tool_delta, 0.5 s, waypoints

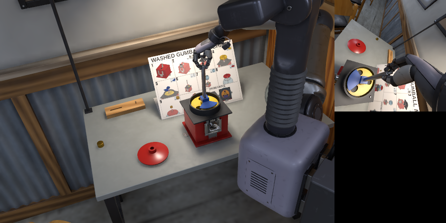R 74 625 1068, 1 100 0, -98 1 22, 8, tips 13 29 104, 20 48 105, 5 51 106, -8 34 53. Base. Camera 1715, -7 61 79, 99 11 0

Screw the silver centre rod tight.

R500502500499501633492t501512496i499496499m500492496r500500497 B500500500
